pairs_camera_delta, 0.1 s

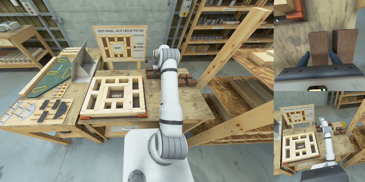R 178 -192 983, 0 62 79, -4 -79 62, 67. Base. Head -2 52. Camera 718, 0 -62 -79

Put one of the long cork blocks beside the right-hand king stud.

position x=+0 y=+0 z=+0 rotation rx=+0.3 ry=+0.0 rz=+0.0 | base forward=+0 left=+0 turn_left=+0.0 | head pan=+0.0 tilt=-0.2
